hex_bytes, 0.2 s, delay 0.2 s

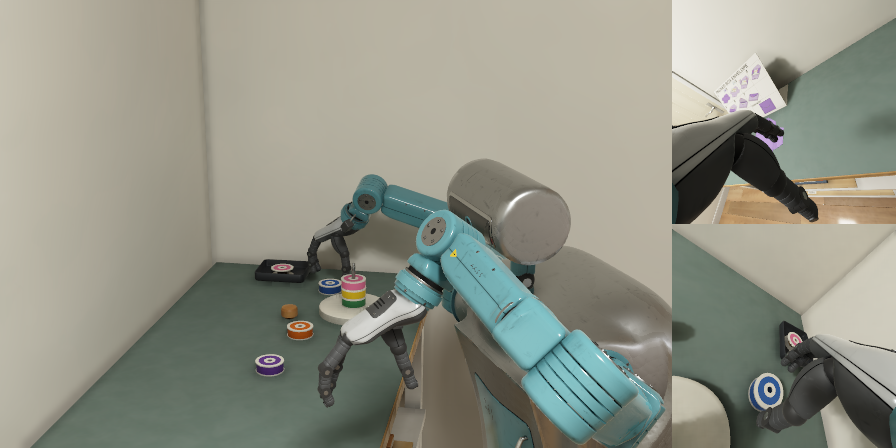R -21 723 2012, 0 100 0, -78 0 62, 74, tips 15 2 124, 21 91 125, 4 91 125. L 39 568 1124, 0 100 0, 96 0 28, 96, tips 15 12 123, 21 -106 124, 4 -106 125. Base. Camera 773, 0 29 96, 100 1 0

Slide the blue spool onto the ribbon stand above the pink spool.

80480589080080080067A80282C8007FF7CC8008017CE800800800800800800800000800800800800800800800800800800800800
